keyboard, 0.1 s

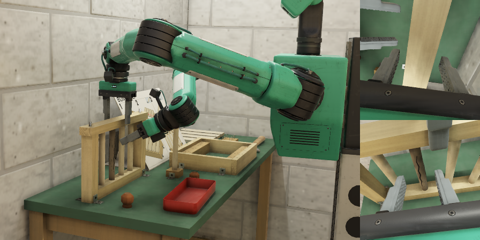R -149 306 1514, -81 50 31, 36 0 93, 46. L -191 253 1562, 0 100 0, -93 0 36, 62. Camera 475, 1 16 99, 100 -3 0

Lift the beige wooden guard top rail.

L> d1 f6
